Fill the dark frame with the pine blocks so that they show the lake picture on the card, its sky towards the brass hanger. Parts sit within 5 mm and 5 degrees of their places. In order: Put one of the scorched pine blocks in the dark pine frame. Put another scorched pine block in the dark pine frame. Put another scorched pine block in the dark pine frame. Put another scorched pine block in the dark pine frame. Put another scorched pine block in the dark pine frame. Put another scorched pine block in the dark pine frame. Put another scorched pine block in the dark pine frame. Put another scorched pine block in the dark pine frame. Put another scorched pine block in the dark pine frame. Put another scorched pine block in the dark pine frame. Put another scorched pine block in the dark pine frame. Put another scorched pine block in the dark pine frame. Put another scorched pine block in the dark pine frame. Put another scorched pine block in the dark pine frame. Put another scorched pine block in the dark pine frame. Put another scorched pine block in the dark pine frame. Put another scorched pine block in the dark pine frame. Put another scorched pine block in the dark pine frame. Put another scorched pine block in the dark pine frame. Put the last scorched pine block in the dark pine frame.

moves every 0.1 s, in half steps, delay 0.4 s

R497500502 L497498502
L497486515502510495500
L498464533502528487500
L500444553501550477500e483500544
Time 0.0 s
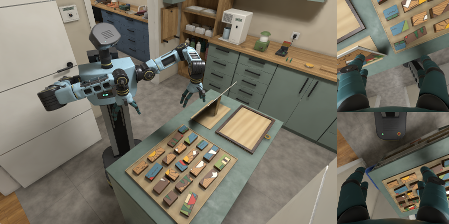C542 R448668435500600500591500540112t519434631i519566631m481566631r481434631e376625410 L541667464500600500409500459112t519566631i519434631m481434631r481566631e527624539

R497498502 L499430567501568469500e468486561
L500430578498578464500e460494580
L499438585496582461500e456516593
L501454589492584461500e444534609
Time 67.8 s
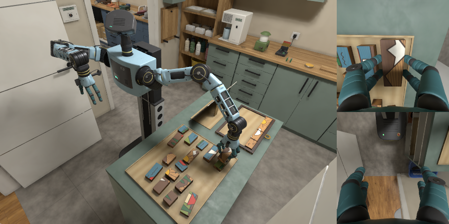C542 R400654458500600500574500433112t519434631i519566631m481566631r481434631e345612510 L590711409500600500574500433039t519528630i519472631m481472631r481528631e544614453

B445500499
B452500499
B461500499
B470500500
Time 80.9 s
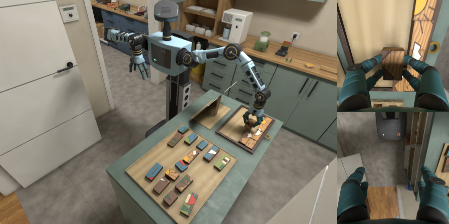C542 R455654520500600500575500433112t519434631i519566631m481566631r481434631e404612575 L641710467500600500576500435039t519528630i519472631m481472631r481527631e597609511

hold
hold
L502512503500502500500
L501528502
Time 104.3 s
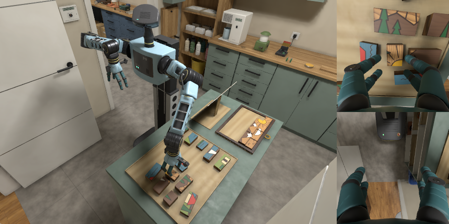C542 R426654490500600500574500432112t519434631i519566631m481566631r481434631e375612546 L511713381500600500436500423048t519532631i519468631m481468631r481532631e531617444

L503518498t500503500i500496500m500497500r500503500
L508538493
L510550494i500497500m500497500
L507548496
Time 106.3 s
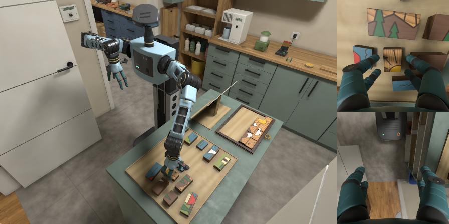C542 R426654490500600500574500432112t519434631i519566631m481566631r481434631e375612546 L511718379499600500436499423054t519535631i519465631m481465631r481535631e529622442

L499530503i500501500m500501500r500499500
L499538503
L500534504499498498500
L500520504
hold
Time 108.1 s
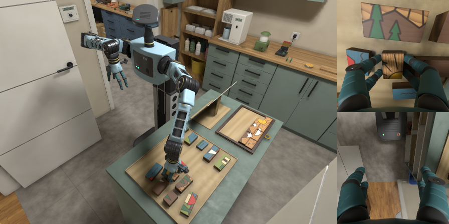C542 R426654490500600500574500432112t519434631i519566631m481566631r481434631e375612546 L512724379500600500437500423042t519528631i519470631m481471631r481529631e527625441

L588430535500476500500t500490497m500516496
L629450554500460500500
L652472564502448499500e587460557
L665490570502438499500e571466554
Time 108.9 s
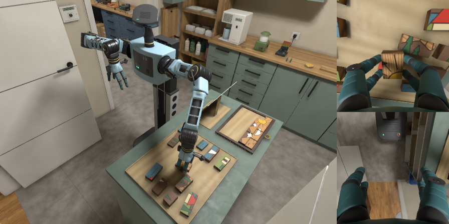C542 R427654490500600500574500432112t519434631i519566631m481566631r481434631e375612546 L531710386500600499454499411039t519527631i519472631m481472631r481527631e542614449

L668498583503418496500
L664498589501418497500
L661498596501418497500
L656498603501422497500
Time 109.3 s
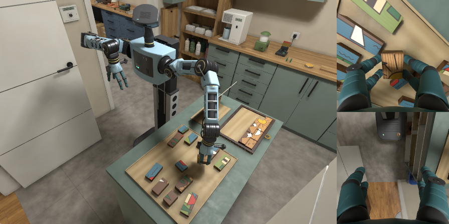C542 R426654490500600500574500432112t519434631i519566631m481566631r481434631e375612546 L557710396499600499492499400039t519527631i519472631m481472631r481527631e550609457

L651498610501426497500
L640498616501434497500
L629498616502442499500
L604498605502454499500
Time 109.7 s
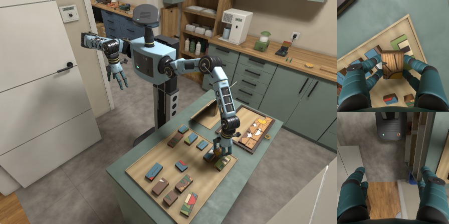C542 R426654490500600500574500432112t519434631i519566631m481566631r481434631e375612546 L582711410499600500535500406039t519527631i519472631m481472631r481527631e556607463

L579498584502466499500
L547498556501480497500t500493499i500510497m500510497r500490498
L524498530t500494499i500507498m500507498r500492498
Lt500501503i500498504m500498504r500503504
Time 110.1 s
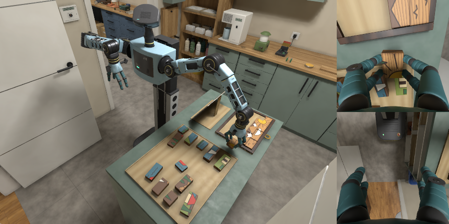C542 R426654490500600500574500432112t519434631i519566631m481566631r481434631e375612546 L604711427499600500566500425031t519524630i519476630m481477630r481523630e561608469

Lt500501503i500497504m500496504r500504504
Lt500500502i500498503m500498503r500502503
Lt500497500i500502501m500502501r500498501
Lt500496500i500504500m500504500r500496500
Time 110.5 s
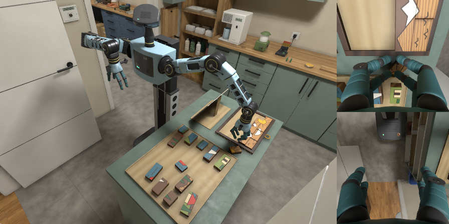C542 R426654490500600500574500432112t519434631i519566631m481566631r481434631e375612546 L612711435500600500574500433008t519514628i519490627m481490627r481510627e563608472

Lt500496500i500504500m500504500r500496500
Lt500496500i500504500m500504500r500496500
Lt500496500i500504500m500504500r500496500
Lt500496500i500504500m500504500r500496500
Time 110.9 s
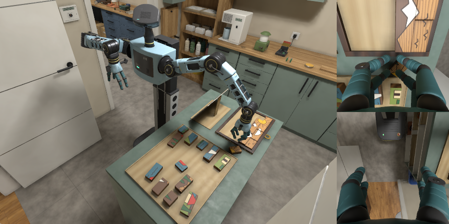C542 R426654490500600500574500432112t519434631i519566631m481566631r481434631e375612546 L612711436500600500574500433010t519514631i519488631m481488631r481513631e563608472

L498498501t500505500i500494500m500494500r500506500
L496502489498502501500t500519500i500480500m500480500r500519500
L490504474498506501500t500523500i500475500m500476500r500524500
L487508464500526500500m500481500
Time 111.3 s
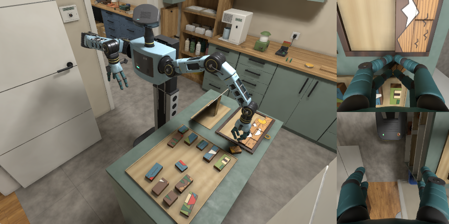C542 R426654490500600500574500432112t519434631i519566631m481566631r481434631e375612546 L612711435500600500574500433001t519509631i519492631m481492631r481508631e563608472

L486510458500550500500r500510500
L486514462500568500500
L487516464498578501500
L489520467498578501500
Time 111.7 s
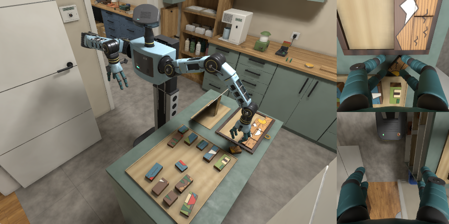C542 R426654490500600500574500432112t519434631i519566631m481566631r481434631e375612546 L611711433500600500573500432038t519528631i519474631m481474631r481526631e563609471

L490520469498574501500
L492516477499554498500
L495510487499532498500
hold
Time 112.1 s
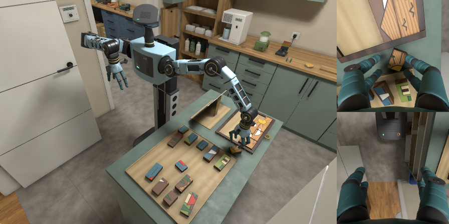C542 R426654490500600500574500432112t519434631i519566631m481566631r481434631e375612546 L609714427500600501545501411049t519532631i519467631m481468631r481532631e564613470

L498500501
hold
hold
L496526505t500502500i500498500m500498500r500502500
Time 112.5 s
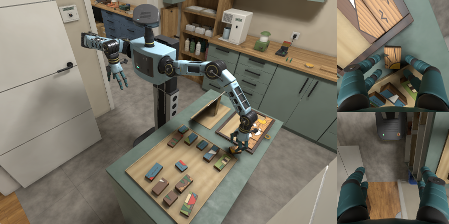C542 R426654490500600500574500432112t519434631i519566631m481566631r481434631e375612546 L608716423500600500518500402049t519532631i519467631m481468631r481532631e565617469

L491550505
L491558505r500502500
L495546503
hold
L499510503
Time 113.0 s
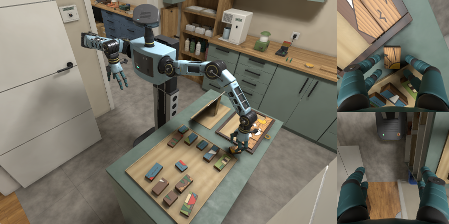C542 R426654490500600500574500432112t519434631i519566631m481566631r481434631e375612546 L608717423500600500517500401049t519533631i519467631m481467631r481532631e565617469

hold
Lr500501500
hold
hold
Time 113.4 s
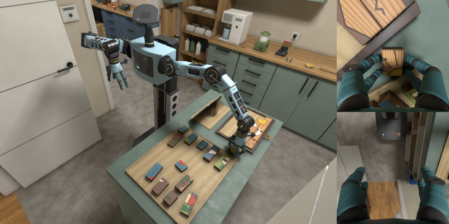C542 R426654490500600500574500432112t519434631i519566631m481566631r481434631e375612546 L607725423500600500517500402052t519534631i519466631m481466631r481534631e565622467

hold
L499500503t500495500i500505500m500505500r500496500
Lr500495500
Lt500495500i500505500m500505500
L500496504t500495500i500505500m500505500r500495500
L500492504t500495500i500505500m500505500r500495500
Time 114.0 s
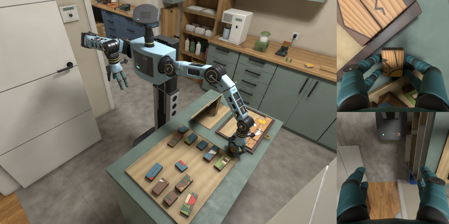C542 R426654490500600500574500432112t519434631i519566631m481566631r481434631e375612546 L607725423500600500517500402052t519534631i519466631m481466631r481534631e565622467

L500484504t500499500i500502500m500501500r500499500
L499462503t500496499i500508499m500507499r500493499
L500442504498496501500t500492498i500514497m500513497r500488497
L503426514498476501500t500490498i500516496m500516496r500485496
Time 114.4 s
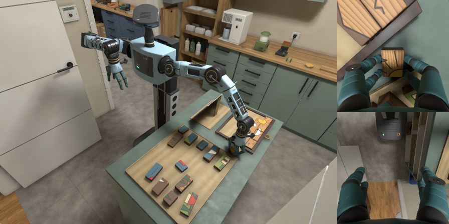C542 R426654490500600500574500432112t519434631i519566631m481566631r481434631e375612546 L607726423500600500517500402042t519529631i519470631m481470631r481529631e565622467

L507426526498454501500t500491498
L512442539501432502500
L517462548501420502500
L520480553501416502500
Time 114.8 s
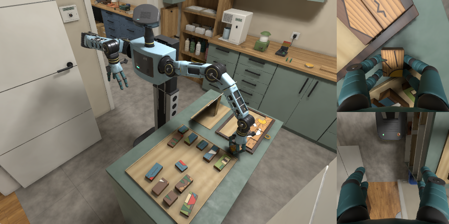C542 R426654490500600500574500432112t519434631i519566631m481566631r481434631e375612546 L607722423501600500518500402040t519528631i519471631m481471631r481528631e565619468

L520490553500422500500
L516496541500444500500
hold
hold
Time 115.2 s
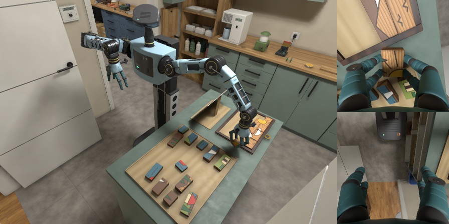C542 R426654490500600500574500432112t519434631i519566631m481566631r481434631e375612546 L608712428500600500546500411039t519527631i519472631m481472631r481528631e564611470

hold
hold
hold
hold
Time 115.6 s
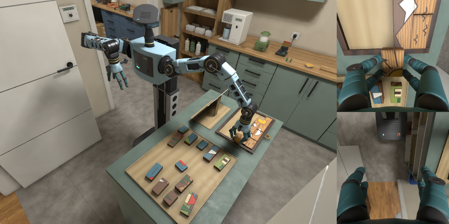C542 R426654490500600500574500432112t519434631i519566631m481566631r481434631e375612546 L611711434500600499573499432039t519527631i519472631m481472631r481527631e563609472

L497498504
hold
hold
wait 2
B498500500
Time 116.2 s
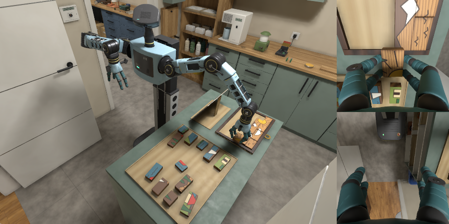C542 R426654490500600500574500432112t519434631i519566631m481566631r481434631e375612546 L611711434500600500574500433039t519527631i519472631m481472631r481527631e563609471

B490500500
B479500500
B467500500
L506498510 B457500501
B448501501
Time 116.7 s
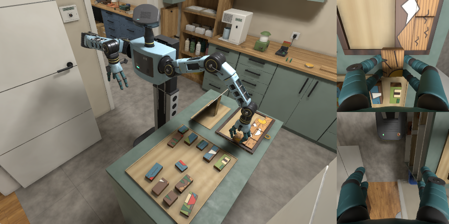C542 R426654490500600500574500432112t519434631i519566631m481566631r481434631e375612546 L611711434500600500574500433039t519527631i519472631m481472631r481527631e563608472

B440501501
B434501501
B431500501
B429500501
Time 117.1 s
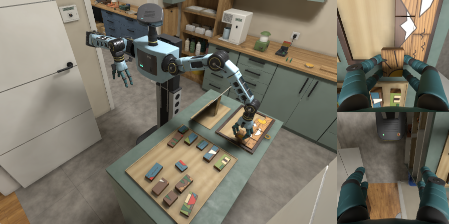C542 R434654499500600500574500433112t519434631i519566631m481566631r481434631e383612555 L619711443500600500574500433039t519527631i519472631m481472631r481527631e571608481

L499498503500500500500 B429500501
B431500501
B436501501
B442501501
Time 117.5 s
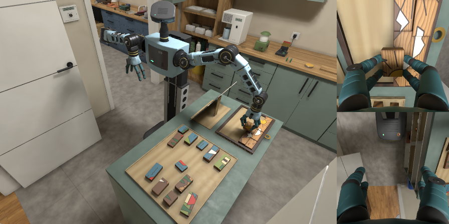C542 R453654518500600500574500433112t519434631i519566631m481566631r481434631e401612573 L637711463500600500574500433039t519527631i519472631m481472631r481527631e589608500

B449501501
B458500501
B469500501
B480500500
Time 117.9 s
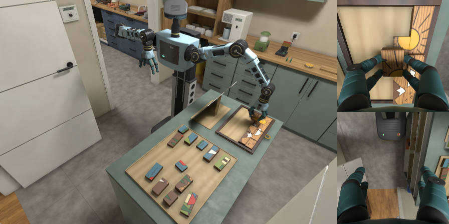C542 R472654539500600500574500433112t519434631i519566631m481566631r481434631e420612594 L657711484500600500574500433039t519527631i519472631m481472631r481527631e608609520

hold
hold
hold
hold
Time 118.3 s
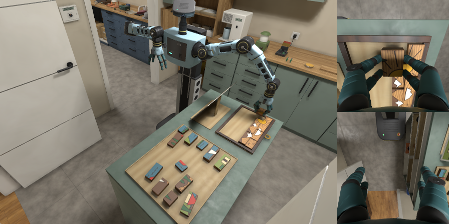C542 R485654552500600500574500433112t519434631i519566631m481566631r481434631e432612606 L670711498500600500575500433039t519527631i519472631m481472631r481527631e621609534

hold
hold
hold
hold
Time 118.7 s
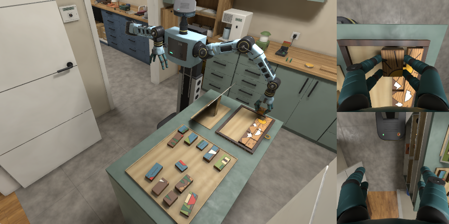C542 R485654553500600500574500433112t519434631i519566631m481566631r481434631e433612608 L670711499500600500575500433039t519527631i519472631m481472631r481527631e622609535

hold
L494514497
L492528493501500502500
L492542493
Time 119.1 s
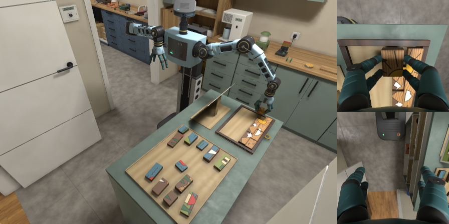C542 R485654553500600500574500433112t519434631i519566631m481566631r481434631e433612608 L671711499500600500575500433039t519527631i519472631m481472631r481527631e622609535

L495548496
L495538496
L493528495
L492520498
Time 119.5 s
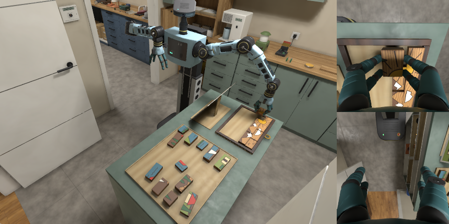C542 R485654553500600500574500433112t519434631i519566631m481566631r481434631e433612608 L670713498500600500575500433039t519527631i519472631m481472631r481527631e622610535

L496520500
L497518502
L498516501
hold
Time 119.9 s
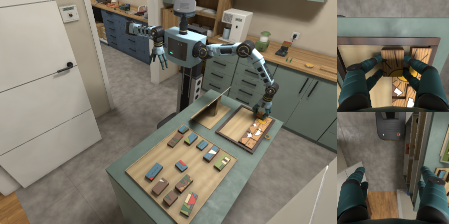C542 R485654553500600500574500433112t519434631i519566631m481566631r481434631e433612608 L669720497499600501575501433039t519527631i519472631m481472631r481527631e623614533

hold
hold
hold
L497496502493500492500t500496499i500508498m500508498r500493498
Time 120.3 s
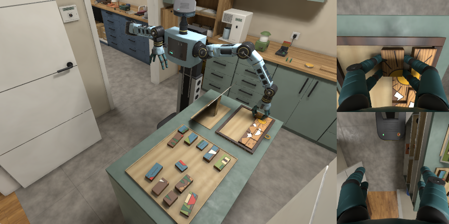C542 R485654553500600500574500433112t519434631i519566631m481566631r481434631e433612608 L669722497499600501575501433039t519527631i519472631m481472631r481527631e624616532

L497494502487502484500t500499500i500499500m500499500r500499500
L497492502481502478500t500502500i500498500m500498500r500502500
L499490498480500477500t500504500i500496500m500496500r500504500
L507492492484500484500
L517494486m500498500
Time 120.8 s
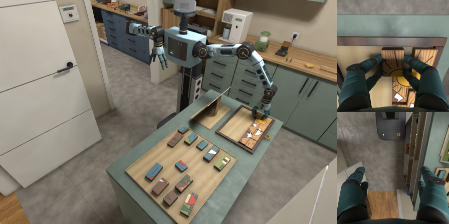C542 R485654553500600500574500433112t519434631i519566631m481566631r481434631e433612608 L669723497500600500575500433040t519528631i519472631m481472631r481528631e624617532

L523496483
L523498485
L515498489
L509498495499500498500
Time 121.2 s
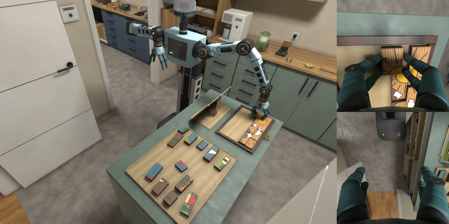C542 R485654553500600500574500433112t519434631i519566631m481566631r481434631e433612608 L669722496511599490574485434047t519531631i519468631m481468631r481531631e622611534

L501494502
L497490506
L493478508
L490466506
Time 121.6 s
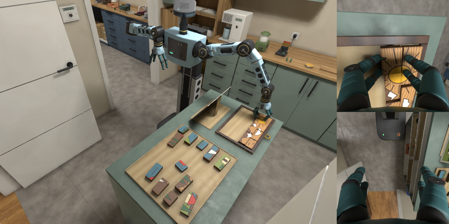C542 R485654553500600500574500433112t519434631i519566631m481566631r481434631e433612608 L672722493512599489573483434048t519532631i519467631m481468631r481532631e623613533

L477456492501502502500t500501500
L458454471501504502500
L426464438505510504500
L397478411506514506500
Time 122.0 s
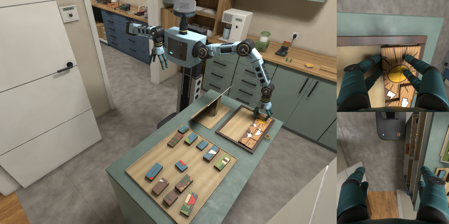C542 R485654553500600500574500433112t519434631i519566631m481566631r481434631e433612608 L672721493513598489573483434048t519532631i519467631m481467631r481532631e623612533

L369490397509520509500
L352498399510524510500
L338500412511526512500
L331498427511528512500
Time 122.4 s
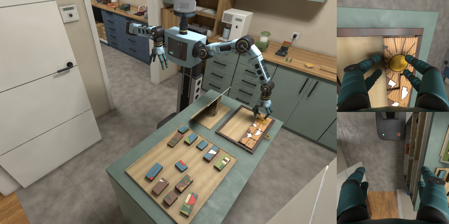C542 R485654553500600500574500433112t519434631i519566631m481566631r481434631e433612608 L667714490513599489572483433049t519532631i519467631m481467631r481532631e619607533

L327496441511526512500
L331496452510524510500
L352498465507520508500
L383498476504514507500
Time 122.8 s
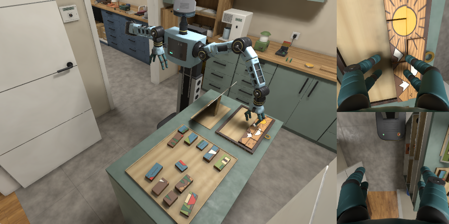C542 R485654553500600500574500433112t519434631i519566631m481566631r481434631e433612608 L645714473507600494564490424049t519532631i519467631m481467631r481532631e612606525

L427500488
L461498496
L487498501
hold
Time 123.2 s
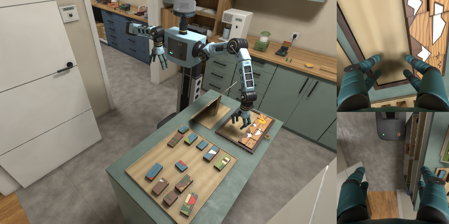C542 R485654553500600500574500433112t519434631i519566631m481566631r481434631e433612608 L619713465502600499554498416049t519532631i519467631m481467631r481532631e604605519

hold
hold
B501500500
B504499501
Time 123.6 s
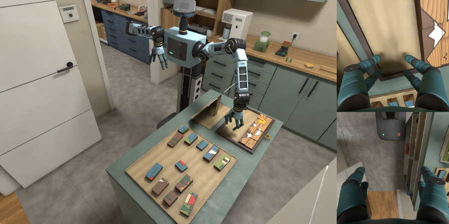C542 R485654553500600500574500433112t519434631i519566631m481566631r481434631e433612608 L610714463500600500551500414049t519532631i519467631m481467631r481532631e601605518

B508498502
B513498503
B517497503
B521496504
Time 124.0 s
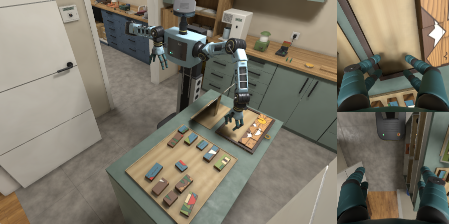C542 R485654553500600500574500433112t519434631i519566631m481566631r481434631e433612608 L610714463500600500551500414049t519532631i519467631m481467631r481532631e601605518

B525495505
B530495506
B534494507
B538493508
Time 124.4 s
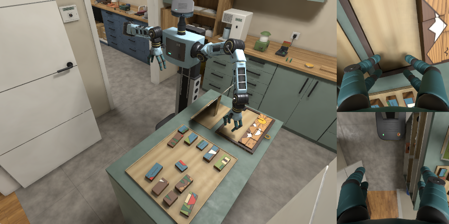C542 R481654549500600500575500434112t519434631i519566631m481566631r481434631e430612604 L607714460500600500552500415049t519532631i519467631m481467631r481532631e598605515

B541493508
B545492509
B548492510
B551491510
